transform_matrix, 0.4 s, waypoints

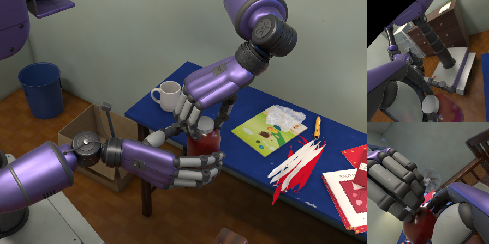R 616 493 186, 7 98 -18, 100 -7 0, 139, tips 26 -1 218, 36 164 219, 7 165 219, -22 165 213, -48 167 187. L 620 505 267, 0 0 -100, 57 82 0, 46, tips 23 -46 217, 38 -119 220, 7 -118 219, -22 -114 213, -48 -118 191. Camera 1274 -189 1132, -54 50 -67, 66 75 3
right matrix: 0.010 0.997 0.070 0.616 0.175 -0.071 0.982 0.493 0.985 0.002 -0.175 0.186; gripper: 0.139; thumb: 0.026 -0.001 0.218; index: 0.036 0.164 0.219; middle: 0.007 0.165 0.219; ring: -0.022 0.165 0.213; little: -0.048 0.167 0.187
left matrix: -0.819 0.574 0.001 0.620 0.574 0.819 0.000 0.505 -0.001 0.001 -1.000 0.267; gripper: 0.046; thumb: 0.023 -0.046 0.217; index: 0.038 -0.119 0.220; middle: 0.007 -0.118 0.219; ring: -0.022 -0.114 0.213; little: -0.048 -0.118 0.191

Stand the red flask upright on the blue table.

right matrix: 0.008 0.997 0.072 0.613 0.174 -0.072 0.982 0.460 0.985 0.005 -0.174 0.192; gripper: 0.140; thumb: 0.026 -0.002 0.218; index: 0.036 0.165 0.219; middle: 0.007 0.164 0.219; ring: -0.022 0.166 0.213; little: -0.049 0.168 0.187
left matrix: -0.819 0.574 0.000 0.603 0.574 0.819 0.001 0.547 0.000 0.001 -1.000 0.269; gripper: 0.031; thumb: 0.029 -0.078 0.208; index: 0.036 -0.097 0.214; middle: 0.008 -0.107 0.216; little: -0.048 -0.117 0.191
